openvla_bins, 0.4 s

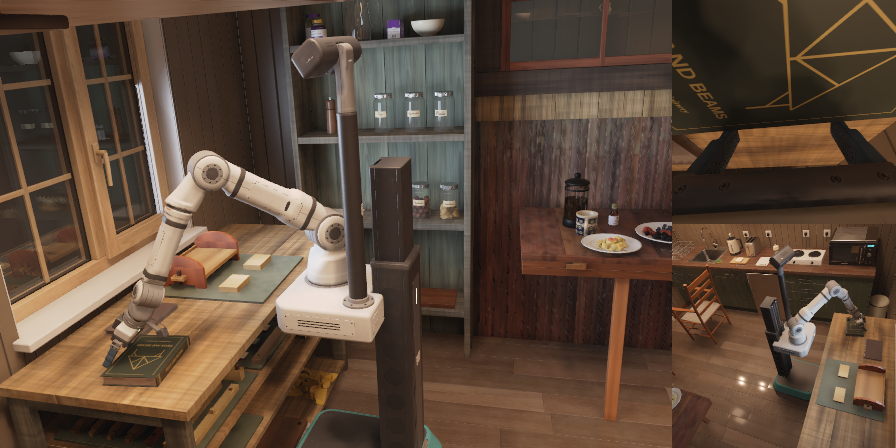R -621 366 1625, -51 79 34, -15 31 -94, 100. Base. Camera 839, -7 -95 -31

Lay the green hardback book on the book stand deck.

198 126 118 129 135 125 232 128 128 128
